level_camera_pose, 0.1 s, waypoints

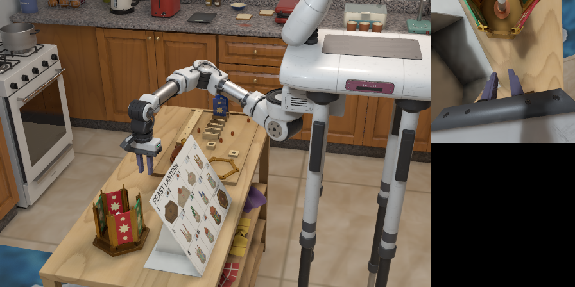R -255 984 1569, -1 100 -1, -93 0 37, 24. Base. Camera 1181, -1 49 87, 100 2 0
R436746642499600499407500537024 B500500500

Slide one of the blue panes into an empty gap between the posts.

R441746663500600500414500552024
